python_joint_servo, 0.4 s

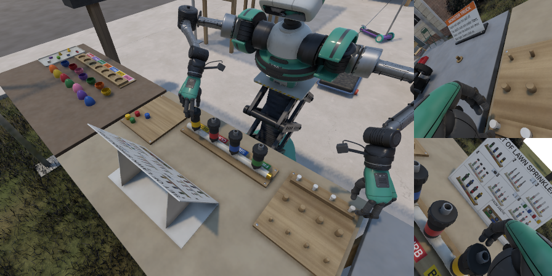R joints 123 57 -108 118 -107 57 -133, 533 -141 134, 1 -1 -100, 94 35 0, 63, tips 14 8 124, 24 85 125, 6 86 126, -10 40 66, -21 39 60. L joints 83 96 -77 111 56 -65 65, 479 512 70, -1 0 -100, -76 -65 1, 32, tips 15 -23 124, 24 -71 125, 6 -71 125, -10 -40 66, -22 -39 60. Torso joints 179. Base. Camera 991 375 699, -48 -48 -73, -67 74 -3
right.servo_j([2.145, 1.001, -1.888, 2.054, -1.867, 0.995, -2.327])
right.gripper.move(0.063)
right.move_thumb(0.014, 0.008, 0.124)
right.move_index(0.024, 0.085, 0.125)
right.move_middle(0.006, 0.086, 0.126)
right.move_ring(-0.010, 0.040, 0.066)
right.move_little(-0.021, 0.039, 0.060)
left.servo_j([1.440, 1.677, -1.347, 1.944, 0.983, -1.130, 1.139])
left.gripper.move(0.032)
left.move_thumb(0.015, -0.023, 0.124)
left.move_index(0.024, -0.071, 0.125)
left.move_middle(0.006, -0.071, 0.125)
left.move_ring(-0.010, -0.040, 0.066)
left.move_little(-0.022, -0.039, 0.060)
torso.move(0.179)
base.move(0.000, 0.000, 0.000)

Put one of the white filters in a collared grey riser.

right.servo_j([2.143, 0.999, -1.888, 2.048, -1.860, 0.995, -2.333])
right.gripper.move(0.060)
right.move_thumb(0.015, 0.011, 0.124)
right.move_index(0.024, 0.082, 0.125)
right.move_middle(0.006, 0.083, 0.125)
right.move_ring(-0.010, 0.040, 0.065)
right.move_little(-0.021, 0.039, 0.059)
left.servo_j([1.440, 1.676, -1.348, 1.944, 0.982, -1.131, 1.140])
left.move_thumb(0.015, -0.024, 0.124)
left.move_little(-0.021, -0.039, 0.060)
